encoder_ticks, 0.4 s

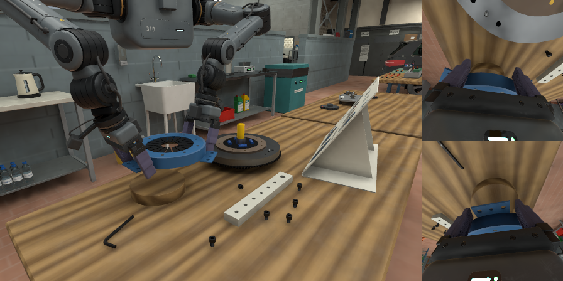R joints 87 61 -118 91 -51 17 27, 453 -348 958, -3 35 -94, -100 -8 1, 94. L joints 80 -2 -110 78 -49 -4 83, 438 -147 956, 3 -34 -94, 100 8 0, 94. Torso joints 559. Base. Camera 999 -581 1218, -71 62 -33, 67 75 -2
3036,2741,707,3082,1472,2237,2350,94,2958,2029,795,2933,1495,2005,2993,94,559,0,0,2048

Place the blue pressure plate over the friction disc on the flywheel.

3051,2755,769,3224,1458,2163,2535,94,3026,2138,799,3036,1504,2071,2923,94,558,0,0,2048
